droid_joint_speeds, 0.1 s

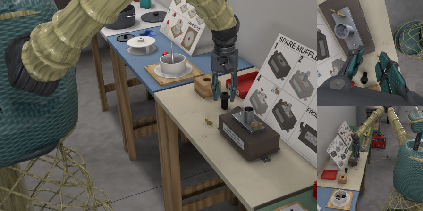R joints 147 39 20 120 -61 -52 -9, 629 -295 160, 1 0 -100, -80 60 -1, 40. Torso joints 662. Base. Camera 44 -1318 812, 28 82 -50, 93 -37 -7

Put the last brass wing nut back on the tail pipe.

[-0.24, 0.05, 0.42, 0.14, -0.24, -0.13, -1.41, 0.64, 0.006, 0.000, 0.000, 0.00]
